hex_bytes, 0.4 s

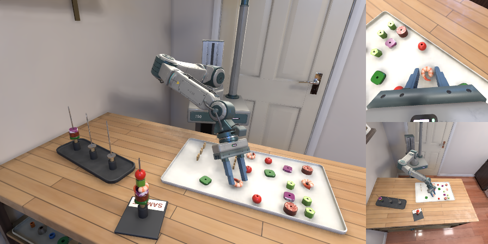R 187 443 529, 22 82 -53, -92 0 -39, 39. Camera 471, 1 42 91, 100 -3 0

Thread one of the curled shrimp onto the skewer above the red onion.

7E6800824800800800A50
